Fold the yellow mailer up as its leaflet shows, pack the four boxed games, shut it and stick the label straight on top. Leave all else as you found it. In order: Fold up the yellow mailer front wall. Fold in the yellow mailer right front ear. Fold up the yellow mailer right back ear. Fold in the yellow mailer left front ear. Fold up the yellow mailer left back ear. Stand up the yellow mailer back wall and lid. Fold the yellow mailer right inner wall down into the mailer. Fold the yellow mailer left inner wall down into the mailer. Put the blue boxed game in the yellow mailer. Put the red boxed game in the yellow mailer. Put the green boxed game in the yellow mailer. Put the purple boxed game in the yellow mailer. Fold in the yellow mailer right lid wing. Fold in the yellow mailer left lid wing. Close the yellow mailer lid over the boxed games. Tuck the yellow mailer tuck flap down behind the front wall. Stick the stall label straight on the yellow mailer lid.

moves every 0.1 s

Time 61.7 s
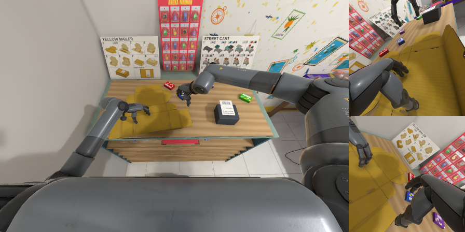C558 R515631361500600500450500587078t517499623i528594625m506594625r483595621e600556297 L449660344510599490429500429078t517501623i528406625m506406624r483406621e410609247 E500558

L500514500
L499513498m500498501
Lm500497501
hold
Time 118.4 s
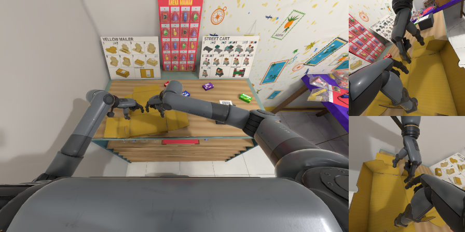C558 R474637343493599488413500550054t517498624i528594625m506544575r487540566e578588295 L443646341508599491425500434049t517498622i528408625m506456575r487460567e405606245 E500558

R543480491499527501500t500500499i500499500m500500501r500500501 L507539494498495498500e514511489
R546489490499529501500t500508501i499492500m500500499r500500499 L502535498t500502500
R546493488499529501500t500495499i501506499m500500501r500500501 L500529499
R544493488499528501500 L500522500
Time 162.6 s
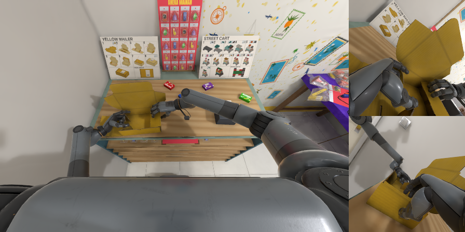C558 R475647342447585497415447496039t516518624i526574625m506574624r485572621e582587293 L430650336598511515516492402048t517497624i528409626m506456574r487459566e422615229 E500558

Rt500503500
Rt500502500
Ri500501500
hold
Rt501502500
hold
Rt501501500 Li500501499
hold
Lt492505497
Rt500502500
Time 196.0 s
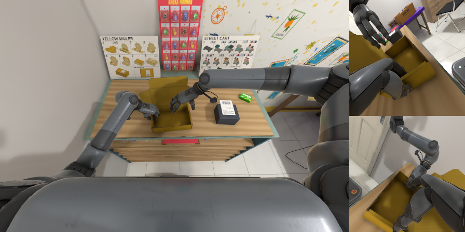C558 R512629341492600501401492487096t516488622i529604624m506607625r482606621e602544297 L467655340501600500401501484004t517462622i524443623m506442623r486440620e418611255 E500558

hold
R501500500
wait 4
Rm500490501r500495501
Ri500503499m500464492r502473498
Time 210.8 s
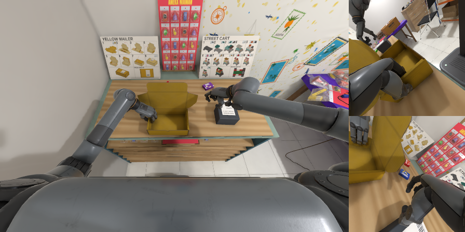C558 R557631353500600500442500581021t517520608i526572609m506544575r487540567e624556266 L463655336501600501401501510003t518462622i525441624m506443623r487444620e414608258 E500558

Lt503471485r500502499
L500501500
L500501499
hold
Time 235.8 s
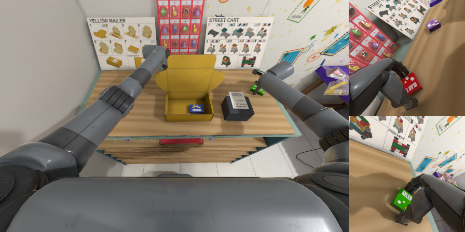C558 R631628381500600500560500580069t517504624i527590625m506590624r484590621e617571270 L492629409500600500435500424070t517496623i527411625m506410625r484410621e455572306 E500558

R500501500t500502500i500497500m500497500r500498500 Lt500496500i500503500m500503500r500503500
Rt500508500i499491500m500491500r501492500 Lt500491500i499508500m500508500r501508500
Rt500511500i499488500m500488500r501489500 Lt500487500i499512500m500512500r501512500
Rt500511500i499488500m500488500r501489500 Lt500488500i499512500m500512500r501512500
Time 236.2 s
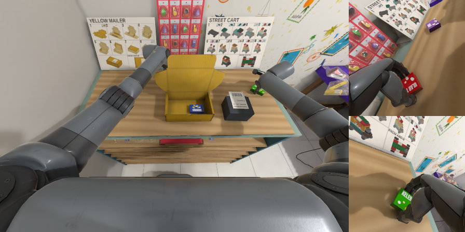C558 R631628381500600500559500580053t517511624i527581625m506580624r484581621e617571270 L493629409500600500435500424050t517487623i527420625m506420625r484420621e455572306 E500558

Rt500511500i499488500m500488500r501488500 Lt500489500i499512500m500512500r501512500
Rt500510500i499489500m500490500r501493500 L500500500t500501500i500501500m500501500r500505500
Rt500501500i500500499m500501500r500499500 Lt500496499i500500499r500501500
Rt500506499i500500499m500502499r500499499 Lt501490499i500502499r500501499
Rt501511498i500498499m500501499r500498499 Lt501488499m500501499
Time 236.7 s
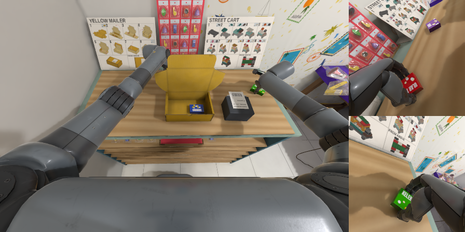C558 R631628381500600500559500580047t517512624i526577624m506576625r485575621e617571270 L492629409500600500435500424047t517486623i526423624m506422625r485424621e455572306 E500558

Rr500499500 Lt500490499i500504500m500502499r500501500
Rt500511499i500494500m500495500r500499500 Lt500489499i500507500m500505499
Ri500493500 Lr500501500
hold
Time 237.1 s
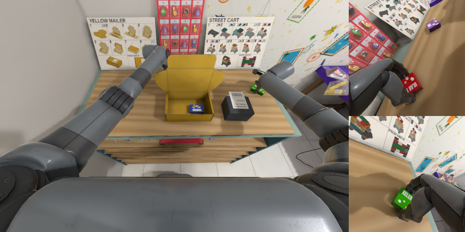C558 R631628381500600500559500581046t517514623i526576625m506576625r485576621e617571270 L492629409500600500435500424046t517485623i526423625m506423624r485423621e455572306 E500558

Rt500511499m500496499
hold
hold
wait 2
R500486499 L500485500
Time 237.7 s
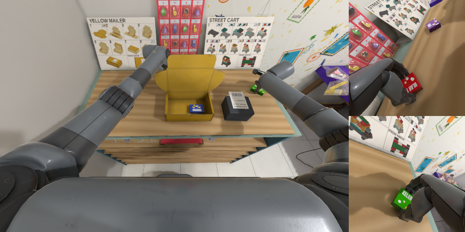C558 R631628381500600500559500580045t517514623i526576625m506576625r485575621e617571270 L492629409500600500435500424046t517485624i526423625m506423625r485423621e455572306 E500558

R499468499 L500468500
R496449498500499500500e510477497 L498453497
R490444493500497500500e512473493 L494448491500499500500
R476460483500493500500 L488461478500497500500
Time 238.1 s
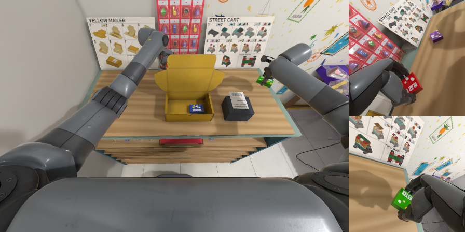C558 R627608379500600501557500582045t516514623i526576625m506576625r485576621e621563268 L491609406500600501436501423046t517485624i526423625m506423625r485423621e449573306 E500558

R464482475500489500500 L480480465499495500500
R456495469499486500500 L473492456499493500500e471543472
R449497465499484501500 L469497449500492500500
R445500462499482501500 L467501444499491500500
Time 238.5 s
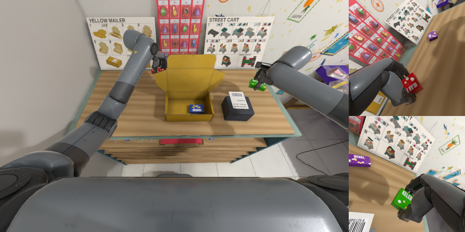C558 R607605365500600500537500593045t516514623i526576625m506576625r485576621e627556256 L479605386500600501445501417046t517485624i526423625m506423625r485423621e436591294 E500558

R443500461500482501500 L467501442499491500500
R443501461500482501500 L467501443499491500500
R443501462499482501500 L467502443498491500500
R447501465499483501500 L469502443498491500500
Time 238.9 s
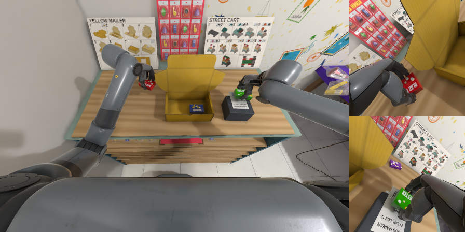C558 R583605348500600500511500599045t516514623i526576625m506576625r485575621e629550247 L465605362500600501457501410046t517485624i526423625m506423625r485423621e425605275 E500558

R455501470500485501500 L474502442499490500500
R468500478500490501500 L493502449499488500500
R485500490500495500500 L527502466499486500500
Rt502512499i500495499 L554502484499486500500
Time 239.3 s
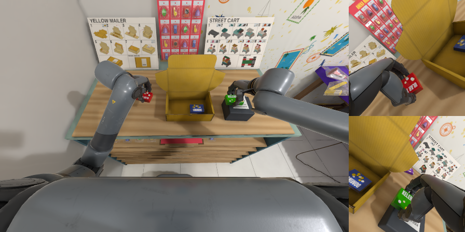C558 R572605341501600501499499600045t516514623i526576625m506576625r485575621e630548246 L469605344501600501475501403046t517485624i526423625m506423625r485423621e424612260 E500558

R502501502499500501500 L566502495499487501500
L567502498499488501500
L565501498499488500500m500503500e531492529
L559500497500489499500e519485534
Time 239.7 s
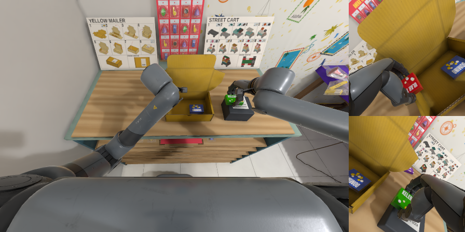C558 R572606340500600500499500600045t517514624i526576625m506576625r485575621e629548245 L497606342499600500494500400046t517485624i526423625m506423625r485423621e437611270 E500558

L550500498500491499500e513482533
L535500499500494499500e510485525
L517500500500497499500e505492512
hold
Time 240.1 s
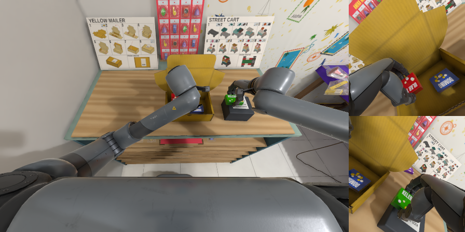C558 R572606340500600500499500600045t517514624i526576625m506576625r485575621e629547245 L509606342500600500502500400046t517485624i526423625m506423625r485423621e442604281 E500558

hold
Rt500511499
hold
L500501500
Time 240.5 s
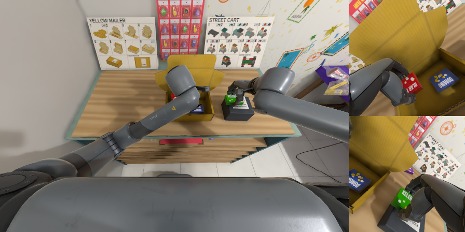C558 R572606340500600500499500600045t517514624i526576625m506576625r485575621e630547245 L509606342500600500501500400046t517485624i526423625m506423625r485423621e442604281 E500558

L500512500e492500499
L500524500e489502495
L500531501e490505491
R500500500 L501533500
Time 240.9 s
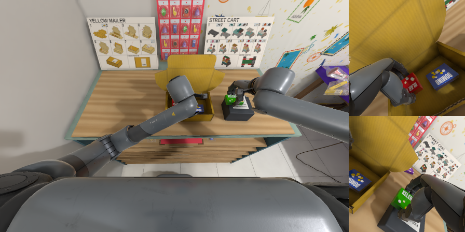C558 R572606340500600500499500600045t517514624i526576625m506576625r485575621e630547245 L510615342500600500501500400046t517485624i526423625m506423625r485423621e438606279 E500558

L500530500
L500525500
L500519500
L500515500t500491499i500505499m500502499
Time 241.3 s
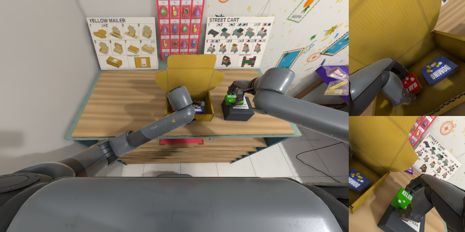C558 R572606340500600500499500600045t517514624i526576625m506576625r485575621e630547245 L510627342500600500501500400046t517485624i526423625m506423625r485423621e436608275 E500558

L500508500t500497500i500502500m500501500r500501500
Lt500501500i500499500m500499500r500499500
Lt500501500
Lt500502500i500498500m500498500r500498500
L499501500t500502500i500497500m500497500r500497500
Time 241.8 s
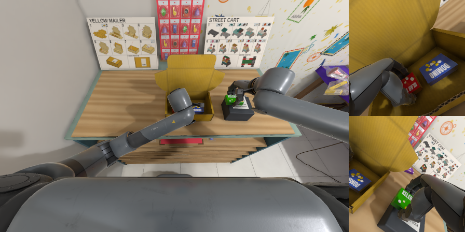C558 R572606340500600500499500600045t517514624i526576625m506576625r485575621e630548245 L510628342500600500501500400049t517487624i526422625m506422625r485422621e436608274 E500558

Lt500505500i501494500m500494500r499494500
Lt500505500i501493500m500493500r499493500
Lt500503500
Li500498500
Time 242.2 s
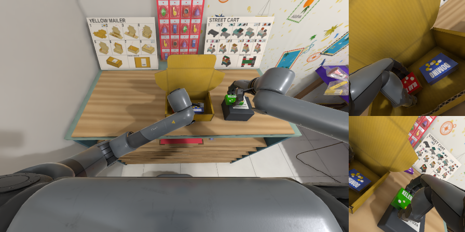C558 R572606340500600500499500600045t517514624i526576625m506576625r485575621e630548245 L510628342500600500501500400061t516492624i527415625m506415625r484415621e436608274 E500558

hold
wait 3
L500498500
L500488500
R498500500 L500474499
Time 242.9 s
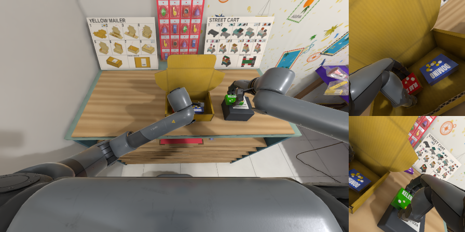C558 R572606340500600500499500600045t517514624i526576625m506576625r485575621e630547245 L510626342500600500501500400062t516492624i527414625m506414625r484414621e436608274 E500558

R484500500t499511499 L500460499
R467499501 L498451499t500503500i500498500m500498500r500497500e510489519
R451498503 L483454500t500506500i501494500m500495500r499494500e498490514
R441498503 L463464500
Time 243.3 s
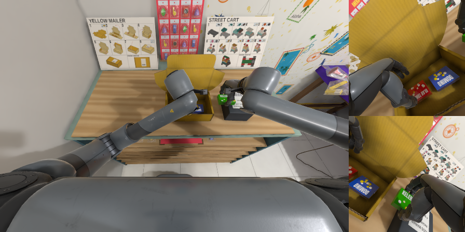C558 R559605341500600500499500600045t516514624i526576625m506576625r485576621e626560254 L507607342500600500501500400066t516495624i527412625m506412625r484412621e437604280 E500558

R435498503e472539551 L447479499
R436500502e466532551 L439490498
R449511502e469527537 L437496499
R465524501501499500500e476522520 L438497500
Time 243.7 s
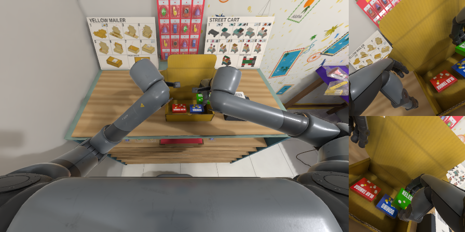C558 R534607342500600500499500600045t516514624i526576625m506576625r485576621e614574274 L482601341501600500501500400073t516498624i528409625m506409625r483409621e424605273 E500558

R483531500 L441497508
R496531499 L445497517
R501527499t502511499i500495500 L456498526
R501521500t501509500i500496500 L470499528
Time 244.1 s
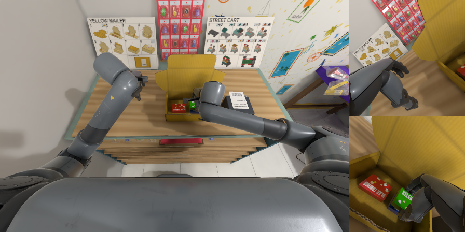C558 R529620342500600500498500600045t516514624i526576625m506576625r485576621e610581274 L459600348501600500501500400073t516498624i528409625m506409625r483409621e413604267 E500558

R500512501t500503500i500498500m500499500r500499500 L483499519
R500504500t499500500i500500499m500501500r500501500 L494500507
Rt500499500i500502500m500502500r500502500
Rt500499500i500502500m500502500r500503500
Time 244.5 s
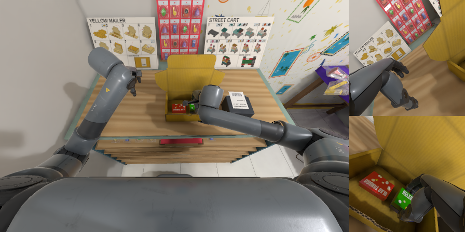C558 R529623342500600500498500600048t516512624i526577624m506577625r485576621e610582273 L454600353500600500501500400073t516498624i528409625m506409625r483409621e412603268 E500558

Rt500498500i500503500m500503500r500503500
Rt500495500i500505500m500506500r499506500
Rt500494500i501507500m500508500r499508500
Rt501497500
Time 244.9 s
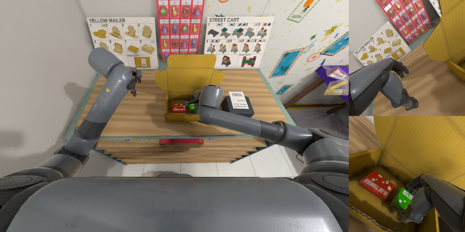C558 R529623342500600500498500600058t516508624i527583625m506583625r484583621e610582273 L454600353500600500501500400073t516498624i528409625m506409625r483409621e412603268 E500558

hold
hold
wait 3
R500499500
R500488500
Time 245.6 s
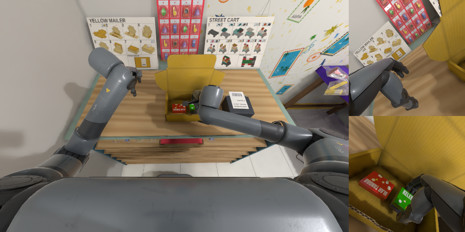C558 R529623342500600500498500600062t517507624i527585625m506586625r484586621e610582273 L454600353500600500501500400073t516498624i528409625m506409625r483409621e412603268 E500558

R501474500
R503461500e504484508
R507454500499499500500t500498500i500503500m500502500r500502500e507479508
R527464501499496500500t500497500i500504500m500504500r500504500
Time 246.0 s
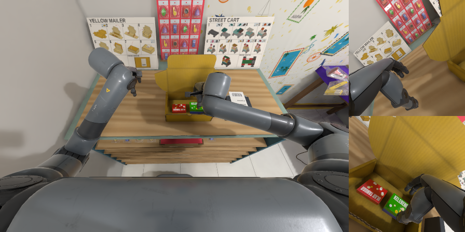C558 R531607342500600500498500600063t517507624i527586625m506586625r484586621e612576276 L454600353500600500501500400073t516498624i528409625m506409625r483409621e412603268 E500558

R549481500499493500500
R561493499500491500500
R564498500500491500500
R562500504500490500500
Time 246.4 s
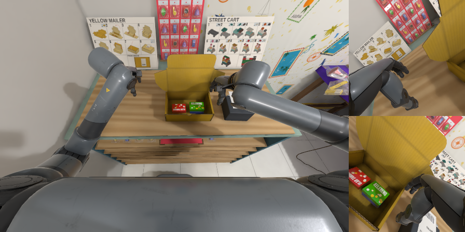C558 R554602343500600500485500599068t517505624i527589625m506590625r484590621e626560257 L454600353500600500501500400073t516498624i528409625m506409625r483409621e412603268 E500558

R557500512500490500500
R539501531500490500500
R519502551500491500500
R502503561500492500500
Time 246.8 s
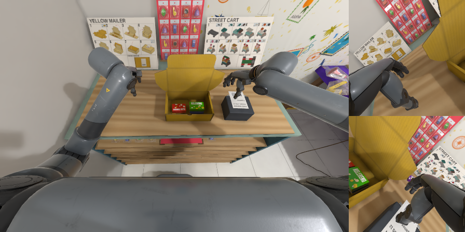C558 R572602356499600500471500596068t517504624i527589625m506590625r484590621e627554256 L454600353500600500501500400073t516498624i528409625m506409625r483409621e412603268 E500558

R493504563500493499500
R488503562500493499500
R488502561500493499500
R489502560501494499500
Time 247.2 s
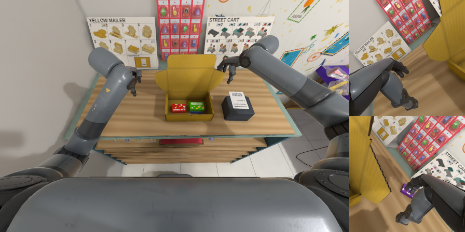C558 R569604382499600499461501592068t517504624i527589625m506590625r484590621e615565279 L454600353500600500502500400073t516498624i528409625m506409625r483409621e412603268 E500558

R490502560501494499500
R491502553501494499500
R492501542501495499500
R494500524
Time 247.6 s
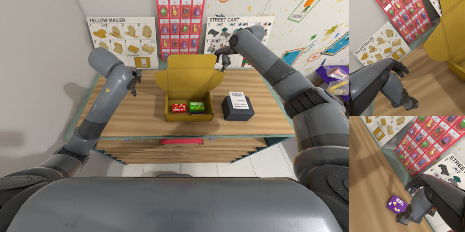C558 R566605403500600499453501589068t517504624i527589625m506590625r484590621e596563297 L454600353500600500502500400073t516498624i528409625m506409625r483409621e412603267 E500558

L500499499
R500500500
hold
R500501500500500500500
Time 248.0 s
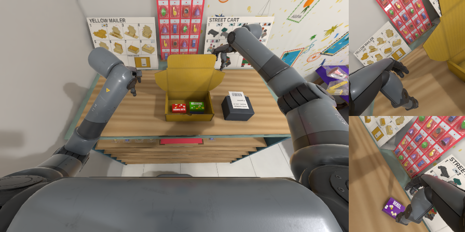C558 R565605407500600500453500588068t517504624i527589625m506590625r484590621e594563299 L454600353500600500501500400073t516498624i528409625m506409625r483409621e412603268 E500558

hold
R500508500t500499500i500501500
R501524500e498506498
R501537500500501500500e496510498
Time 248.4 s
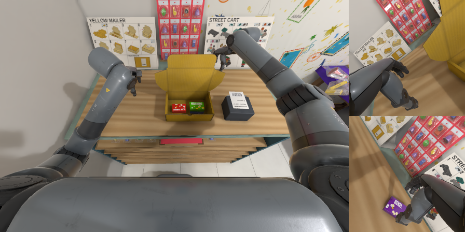C558 R565607407500600500453500588069t517504624i527590625m506590625r484590621e593564299 L454600353500600500501500400073t516498624i528409625m506409625r483409621e412603268 E500558

R501540500
R500537500
R500532500
R500522500
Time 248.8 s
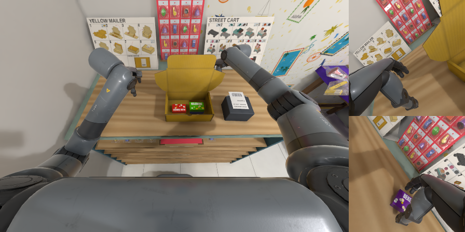C558 R565626407500600500453500588070t517503624i528590625m506590625r484590621e590570299 L454600353500600500501500400073t516498624i528409625m506409625r483409621e412603267 E500558

R500511499
hold
Rm500501500
R500502500t500504500i500495500m500494500r500496500
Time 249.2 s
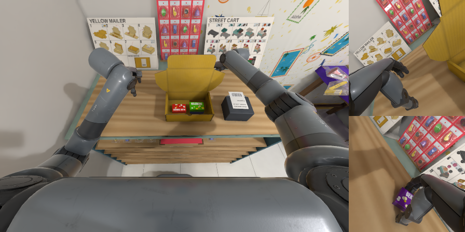C558 R565628408500600500453500588070t517503624i528590625m506590624r484590621e589571299 L454600353500600500501500400073t516498624i528409625m506409625r483409621e412603268 E500558

Rt500509500i499489500m500489500r501490500
Rt500511500i499488500m500488501r501489500
Rt500510500i499488500m500488500r501488500
Rt500510500i499488500m500488500r501488500
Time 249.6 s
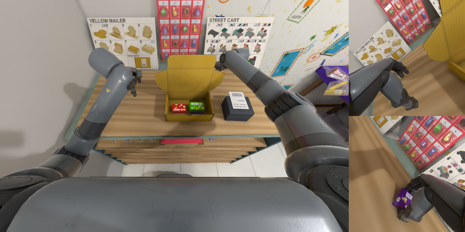C558 R565628408500600501453499588049t517514624i527580625m506579625r485578621e589571299 L454600353500600500501500400073t516498624i528409625m506409625r483409621e412603268 E500558

Rt500499500i499490500m500498500r500495500
Rt500502500i500500499m500501500r500499499
Rt500508499i500500499m500501499r500499499
Rt501513498i500499499m500499499
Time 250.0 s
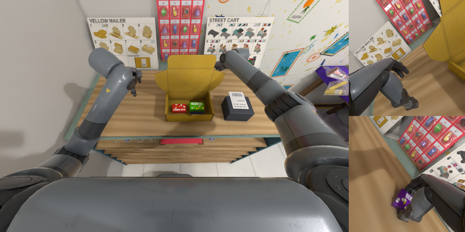C558 R565628408500600500453500589047t517513624i526577624m506577625r485575621e589571299 L454600353500600500501500400073t516498624i528409625m506409625r483409621e412603268 E500558

Rt500511498r499500500
Rt500512499i500494500m500495500
Rt500511499
Rm500495499
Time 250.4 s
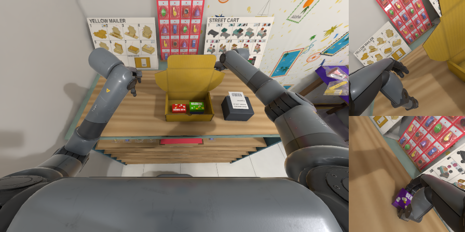C558 R565628408500600500453499588046t517515624i526577625m506577625r485576621e589571299 L454600353500600500501500400073t516498624i528409625m506409625r483409621e412603268 E500558

hold
hold
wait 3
R501486500
R501469499
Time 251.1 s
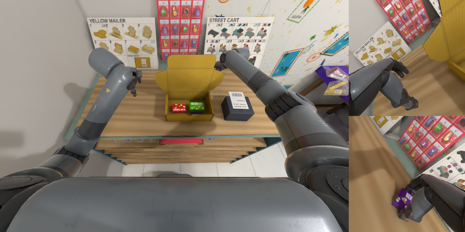C558 R565627407500600500453500588045t517514624i526577625m506576625r485576621e590570299 L454600353500600500501500400073t516498624i528409625m506409625r483409621e412603268 E500558

R500451496
R501446488500501500500
R505460469500504500500e538490476
R508481450499506500500
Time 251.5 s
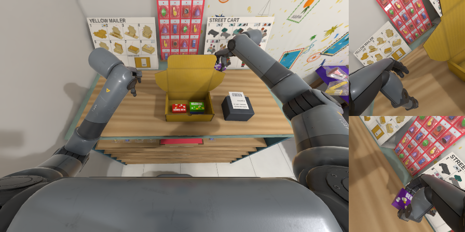C558 R566608404500600501455499589045t517514624i526577625m506576625r485576621e601565293 L454600353500600500501500400073t516498624i528409625m506409625r483409621e412603267 E500558

R509495438499506500500
R509498434500506501500
R509500432499507501500
R509501432499507500500
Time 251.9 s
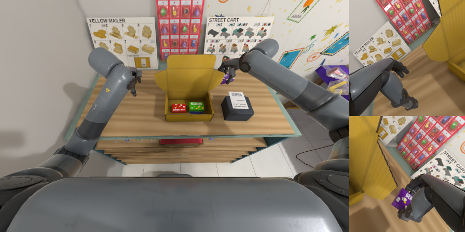C558 R569605377500600501463499593045t517514624i526577625m506576625r485576621e620563270 L454600353500600500501500400073t516498624i528409625m506409625r483409621e412603268 E500558

R507501432499507500500
R502501433499508501500
R480501448499508501500
R454501466499508500500
